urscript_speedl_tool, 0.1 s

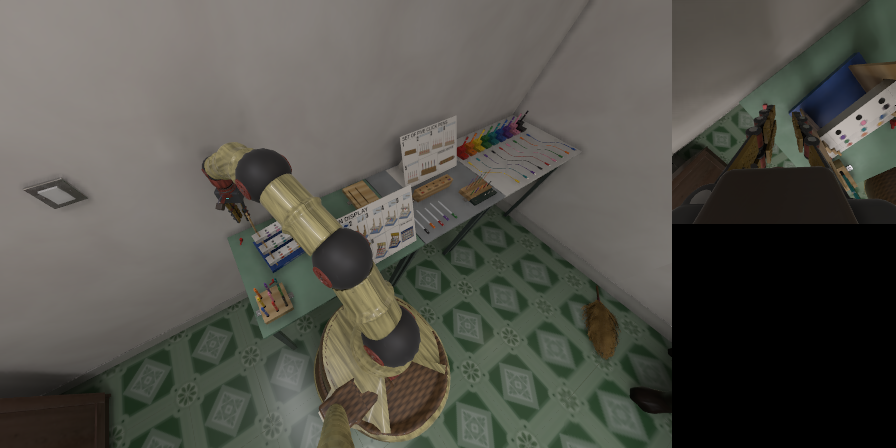R -407 797 591, 0 100 0, 100 0 -5, 26. Camera 969, 0 82 57, 100 0 0

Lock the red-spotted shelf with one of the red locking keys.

speedl(in_tool([-0.035, -0.107, 0.204, 0.00, 0.00, -0.11]), a=5)
rq_move(204)
